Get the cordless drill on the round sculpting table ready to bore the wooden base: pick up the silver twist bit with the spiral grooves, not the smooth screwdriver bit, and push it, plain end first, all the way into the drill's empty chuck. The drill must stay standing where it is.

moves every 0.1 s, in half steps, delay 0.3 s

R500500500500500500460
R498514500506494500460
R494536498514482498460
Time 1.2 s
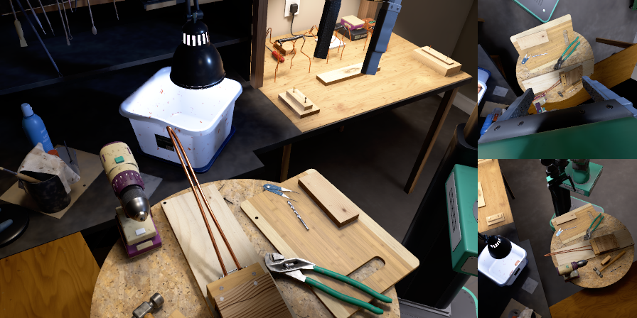C542 R549582405482592466547477414110e632557400

R488568496526468496500
R486594498536454494460
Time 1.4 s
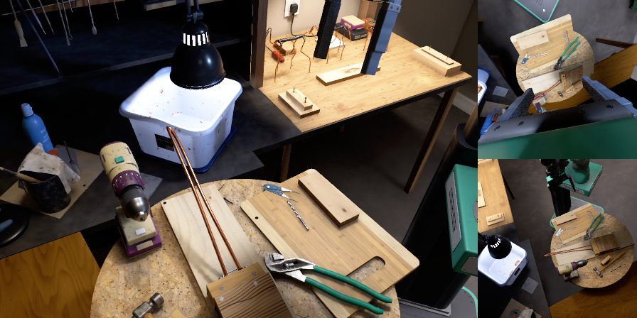C542 R549583405483593467549479415108e632557400

R484612500540444494460
R486618502542438494460
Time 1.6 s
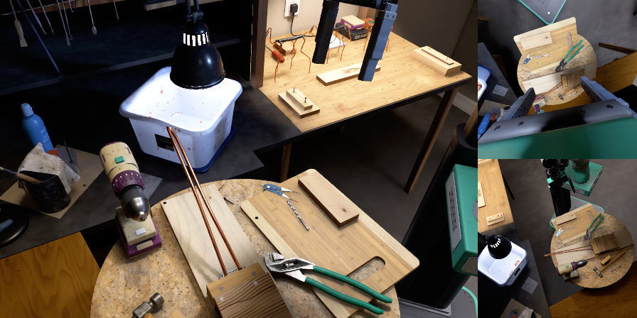C542 R548588404487595472555484418094e632557399

R486622502540436496460
R486620502540434496500
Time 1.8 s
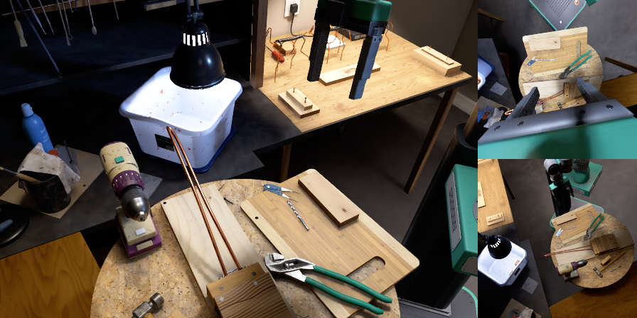C542 R546602404495599486573494432072e632557397

R486620502536432498500
R484618502534432498500
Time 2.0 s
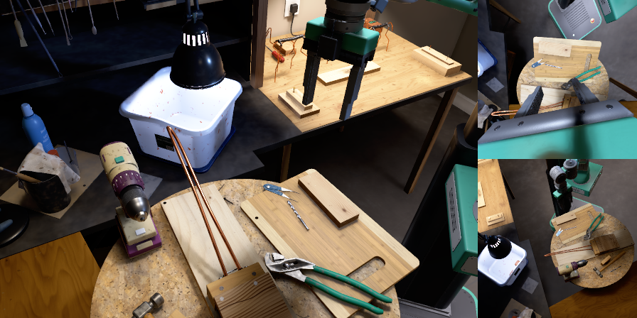C542 R545611405498600496583500444058e632557395

R484618500530432498500
R480620498528432498500
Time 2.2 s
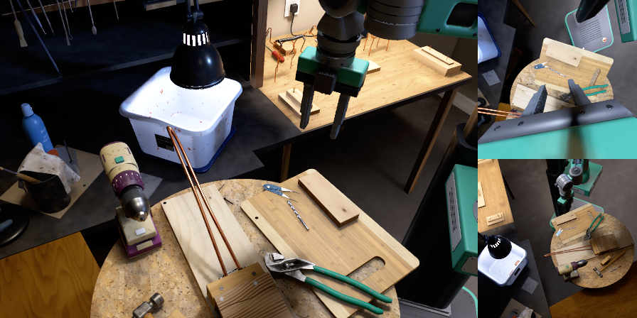C542 R543623405499600508594504465040e633557393

R478616496524436498500
R482612498522438498500
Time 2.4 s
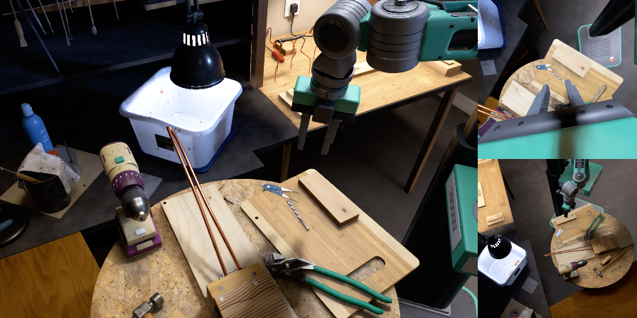C542 R542634405497598518599505488036e633557392

R484592496518450498500
R486568496512464498500
